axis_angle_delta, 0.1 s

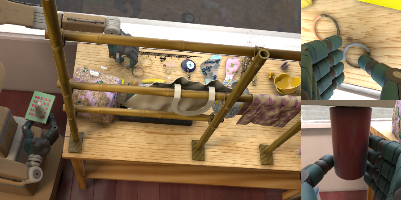R 219 106 734, -9 100 -2, 100 9 -3, 61, tips 0 -45 180, 43 41 183, 14 41 183, -14 41 183, -43 41 183. L 549 505 784, 29 3 -96, -95 -10 -29, 29, tips 0 28 180, 43 -26 183, 14 -26 183, -14 -26 183, -43 -26 183. Camera 646 -526 2448, 3 44 -90, 98 15 11

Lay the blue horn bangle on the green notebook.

right position: 0.0 0.0 0.1; gripper: 4.5; thumb: 0.0 2.4 -0.5; index: 0.0 -1.1 -0.2; middle: 0.0 -1.1 -0.2; ring: 0.0 -1.2 -0.3; little: 0.0 -1.1 -0.2
left position: -1.1 0.0 -0.3; rotation: -0.22 0.89 -0.39 1.3; gripper: 3.5; thumb: 0.0 0.6 0.2; index: 0.0 0.0 0.0; middle: 0.0 0.0 0.0; ring: 0.0 0.0 0.0; little: 0.0 0.0 0.0
